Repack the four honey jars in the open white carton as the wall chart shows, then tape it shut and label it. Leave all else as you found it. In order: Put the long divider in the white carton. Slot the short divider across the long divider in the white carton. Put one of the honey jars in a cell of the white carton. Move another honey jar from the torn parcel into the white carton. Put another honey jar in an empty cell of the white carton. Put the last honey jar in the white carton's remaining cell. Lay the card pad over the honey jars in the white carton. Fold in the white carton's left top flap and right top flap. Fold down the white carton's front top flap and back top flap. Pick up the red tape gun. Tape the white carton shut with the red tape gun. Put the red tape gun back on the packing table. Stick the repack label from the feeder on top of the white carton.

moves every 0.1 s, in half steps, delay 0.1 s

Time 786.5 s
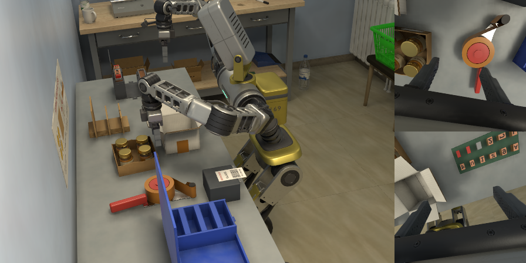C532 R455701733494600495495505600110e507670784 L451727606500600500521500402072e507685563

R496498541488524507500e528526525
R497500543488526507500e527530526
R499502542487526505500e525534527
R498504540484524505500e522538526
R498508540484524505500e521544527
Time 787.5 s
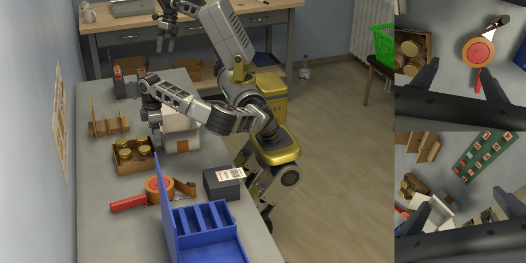C532 R452704755477593471540536584110e518695799 L451726606500600500521500402072e508685563

R483522510481516499500e487552514
R480522502481514499500e481552511
R480520493483512498500e475550508
R478518485485510497500e468544505
R474516478486506496500e459538501
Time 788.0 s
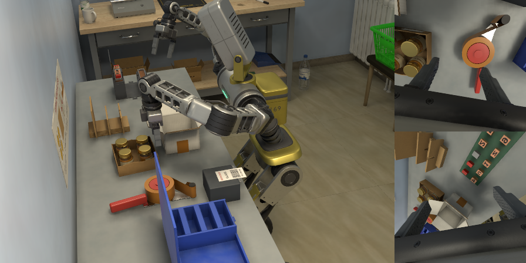C532 R448709756473587459551549571110e514706802 L451727606500600500521500402072e508685563

R471512466487500498500e451534499
R468510449487488498500
R467506427488472500500e422524481
R468506410491460501500e413510474 Le500498500
R473504405496456500500e417494465
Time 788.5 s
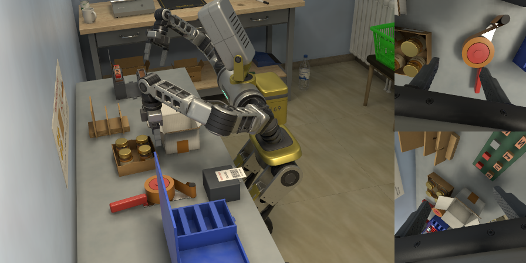C532 R439713744479582447546556568110e498715800 L451726606500600500521500402072e507685563

R478502406501454502500e420482461 Le501498502
R483510419508460502500e434474462
R489516437513466502500e450470466
R491516445515470503500e457462465
R492514451518474503500e464458466
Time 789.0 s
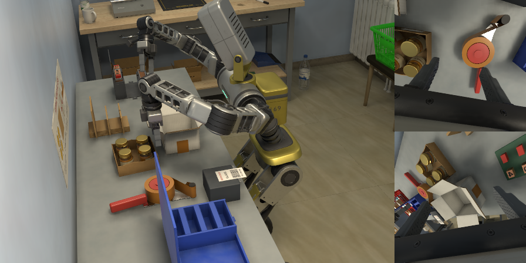C532 R434715721500584446516554583110e478710790 L451727606500600500521500402072e508685563

R494514457519478505500e468458465
R493514465519480505500e473458465
R493512472521482504500e481454467
R492510479521484504500e485450467
R492508486522486506500e491452468
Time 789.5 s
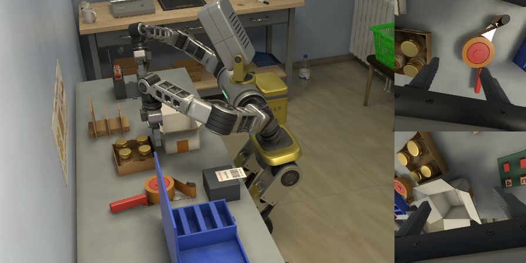C532 R432719709507594466494535594110e469695778 L451727606500600500521500402072e508685563

R491506492520488507500e495454471
R491502496520490507500e498458473
R491500501519492505500e502460476
R491500505517494506500e505462476
R491498505515496505500e507466480
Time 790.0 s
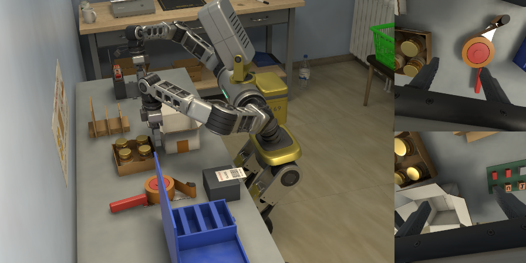C532 R429720708505599485482516597110e469684771 L451727606500600500521500402072e508685563

R492498507514498504500e506470483
R493496508514498504500e507474484
R493496508512498505500e506478487
R495496507509498504500e506484490
R496496505505500501500e505488493
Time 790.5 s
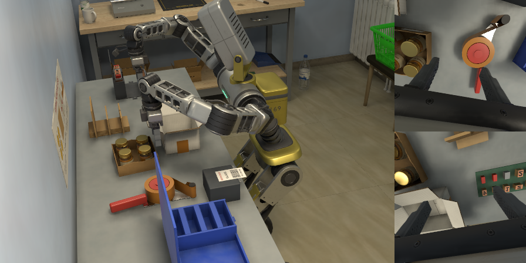C532 R427719710501600497480503598110e471678767 L451727606500600500521500402072e508685563

R498498504503500501500e504492495
hold
hold
R491506501501512502460
R482514501501528502460
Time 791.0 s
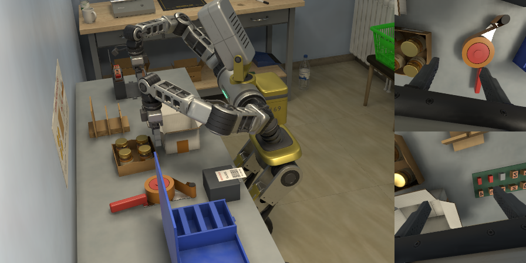C532 R427719711500600499479501598110e472676766 L451727606500600500521500402072e508685563

R470526501500550500460
R461534500500570500460
R453538499500582500462e483498475
R449540500500588500500
R447540501500588500500e473518477
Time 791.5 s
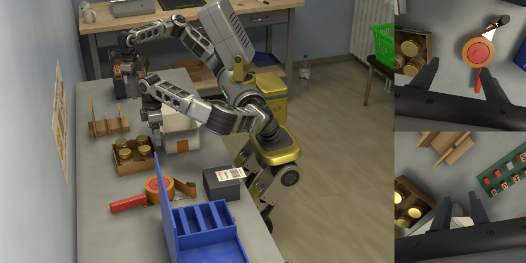C532 R418726711500600500532500595030e468676762 L451726606500600500521500402072e508685563

R449542500500588500500e470528480
R450542501501586502500e470528480
R454538501501580502500e476522479
R465528500499562503500
R477518500499540503500
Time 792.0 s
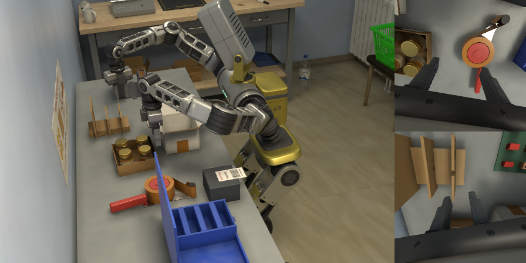C532 R404738711500600501591499541030e460682755 L451726606500600500521500402072e508684563

R488508500500520500500
R497502499500506500500
hold
hold
R498512501
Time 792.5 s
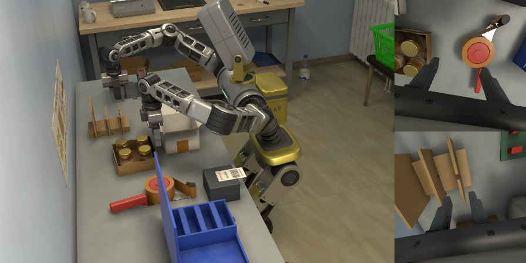C532 R401740711500600501597500523030e459683753 L451727606500600500521500402072e508685563

R498528501e493518508
R501550502e489532513
R500564500
R499564498
R500556500
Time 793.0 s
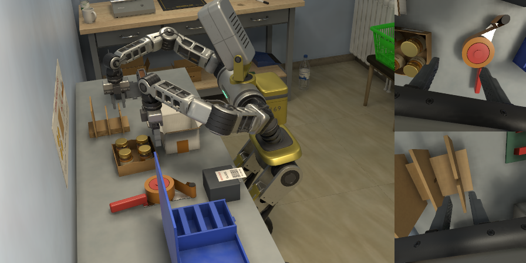C532 R401750711500600501597500523030e457689756 L451727606500600500521500402072e508685563

R501542502
R500526500
R500512500
R500502500
hold
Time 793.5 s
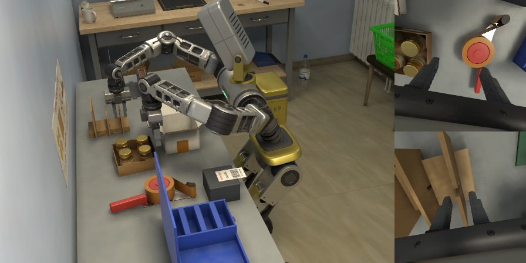C532 R401760711500600500597500523030e456693756 L451727606500600500521500402072e508685563

R500498500500500500470
hold
R500500500
hold
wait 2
R500488500
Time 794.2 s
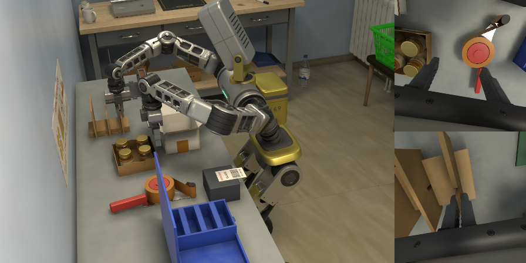C532 R401760711500600500597500523005e456693756 L451727606500600500521500402072e508685563

R500474500
R500452500
R501434497
R502422496
R507418496e513464490
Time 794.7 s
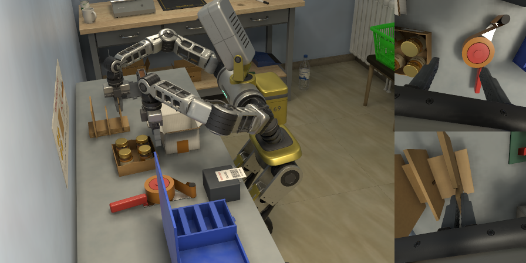C532 R401750711500600500597500523005e457690756 L451727606500600500521500402072e508685563

R528420484e519458493
R550424471
R565428460
R573432455
R580444454
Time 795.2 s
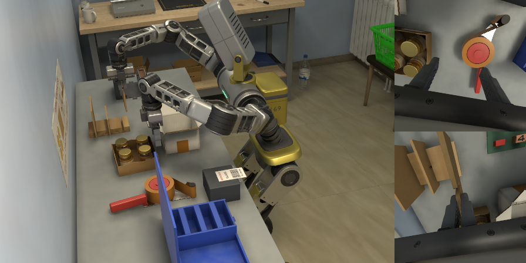C532 R410728705499600500597501523005e462679755 L451727606500600500521500402072e508685563

R585458451
R589474446e524468493
R592488444499502498500e522468490
R592502444e518474487
R593512446
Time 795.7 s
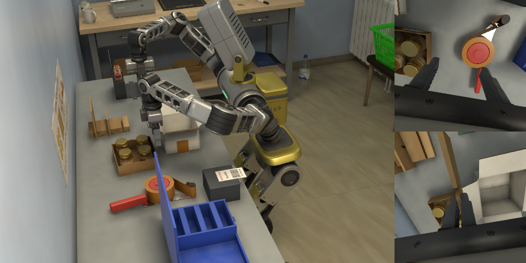C532 R434718691499600501597501522005e469670754 L451726606500600500521500402072e508685563

R592524447
R587536447
R582546450
R573548455500502500500e504484463
R554536469e504486467
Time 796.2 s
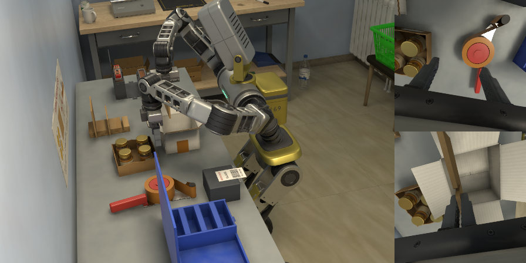C532 R459726676499600501598500522005e471665747 L451727606500600500521500402072e508685563

R533522481e502492480
R514510492
R503504498
hold
hold
